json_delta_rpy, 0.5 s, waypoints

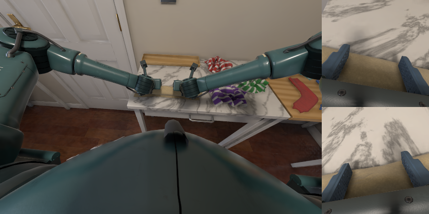R 552 -69 884, 76 1 -65, 1 -100 -1, 80. L 552 99 884, 76 0 -65, 1 -100 2, 80. Base. Head 6 54. Camera 101 7 1294, 58 6 -81, 10 -100 0

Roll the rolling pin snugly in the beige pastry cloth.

{"right": {"position": {"x": -9.5, "y": -0.2, "z": 1.8}, "rotation": {"roll": -0.1, "pitch": 0.3, "yaw": 0.1}}, "left": {"position": {"x": -8.5, "y": 0.3, "z": 1.3}, "rotation": {"roll": -0.5, "pitch": 0.4, "yaw": 0.3}}, "base": {"forward": 0.0, "left": -0.1, "turn_left": 0.0}, "head": {"pan": 0.0, "tilt": -0.1}}
